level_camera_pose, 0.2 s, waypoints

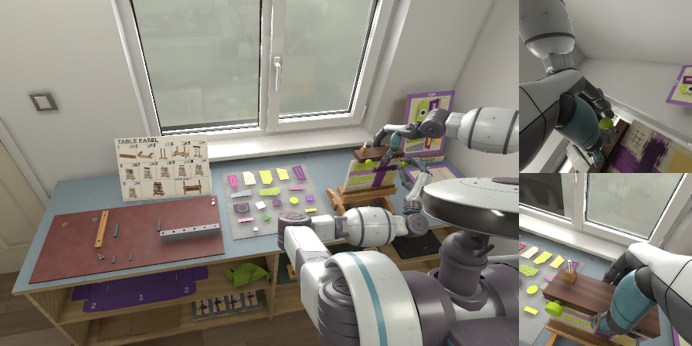R 518 789 1028, -34 94 -8, -23 0 97, 54, tips 21 15 153, 30 89 155, 6 89 154. L 602 795 949, -23 0 97, -52 85 -12, 18, tips 21 -37 153, 34 -75 155, 8 -76 154. Base. Camera 1112, 1 67 75, 100 -2 0
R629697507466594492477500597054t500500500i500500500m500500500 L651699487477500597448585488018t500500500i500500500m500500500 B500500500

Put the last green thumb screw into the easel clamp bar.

R629697507467594492477500597039t501534494i499479495m500489497 L650698488478500597448585488003t501489497i498508498m501505498
